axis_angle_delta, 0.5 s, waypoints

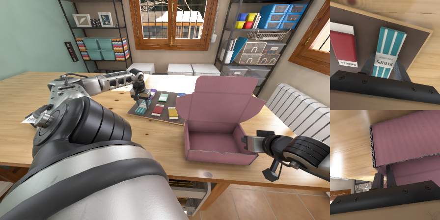R 522 142 65, 43 57 -71, -80 60 0, 9. L 281 645 24, 10 9 -99, -67 74 0, 48. Base. Head 58 38. Camera 86 73 449, 42 67 -62, 85 -53 0

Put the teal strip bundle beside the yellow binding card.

right position: 0.0 0.0 0.0; rotation: -0.83 -0.20 -0.52 0.2; gripper: 0.0
left position: -0.1 -0.4 3.2; rotation: -0.14 -0.08 0.99 0.6; gripper: 3.8
base: 0.0 0.0 0.0
